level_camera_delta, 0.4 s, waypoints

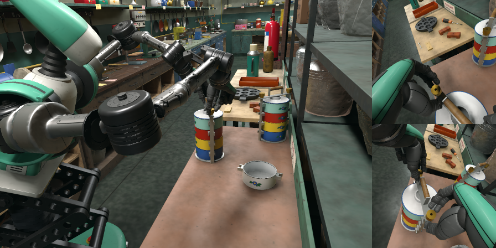R 70 294 835, -26 95 17, 52 -1 86, 26, tips 15 27 125, 23 67 125, 6 67 125, -10 40 66, -22 39 59. L 56 294 961, 29 95 -10, -31 0 -95, 26, tips 15 -27 124, 23 -67 126, 6 -68 125, -10 -40 66, -21 -39 59. Base. Camera 507, -2 38 92, 100 6 0

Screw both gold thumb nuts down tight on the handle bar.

R499499501500519500489t500504499i500493500m500492500l500500500 L500500503500557501490t500495500i500504499m500502500l500500500 B500500500
